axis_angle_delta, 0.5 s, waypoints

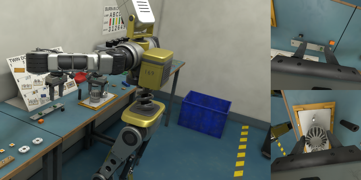R 311 -88 60, 0 0 -100, 99 13 0, 67. L 380 186 122, 1 0 -100, 2 100 0, 54. Base. Camera -421 1150 713, 33 -86 -38, -90 -41 13

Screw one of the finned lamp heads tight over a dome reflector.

right position: 0.0 0.0 0.0; rotation: 0.00 0.00 1.00 65.2
left position: 0.0 0.0 0.0
base: 0.0 0.0 0.0
